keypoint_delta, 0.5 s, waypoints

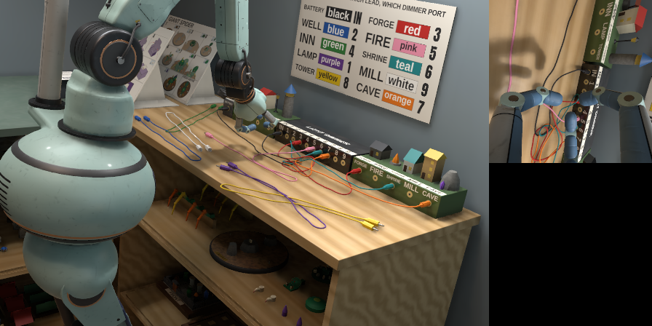R 97 451 1574, 37 67 64, 76 -61 20, 27, tips 0 -21 133, 19 11 132, -19 11 132. Base. Camera 539, 4 34 94, 99 -11 0

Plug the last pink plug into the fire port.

R481494544390520467376539511t500499500i501501500m500500500
